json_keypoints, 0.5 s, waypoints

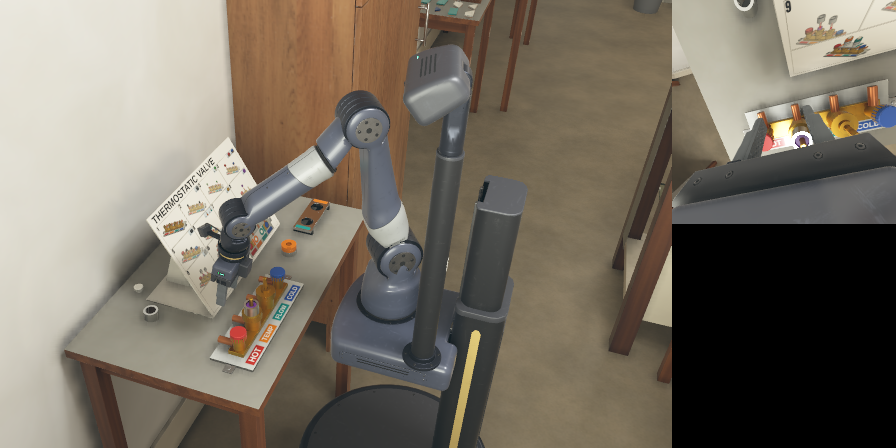R 402 206 127, 18 0 -98, 4 -100 0, 54. Base. Camera -205 1280 1218, 25 -77 -59, -95 -32 3
{"arm": {"points": [380.5, 205.7, 244.7, 400.8, 243.3, 126.6, 403.5, 169.3, 126.7]}, "base": [0.0, 0.0, 0.000]}

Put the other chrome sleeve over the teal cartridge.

{"arm": {"points": [482.6, 249.8, 212.2, 524.5, 257.8, 94.1, 469.7, 208.1, 94.5]}, "base": [-0.2, -0.2, 0.000]}
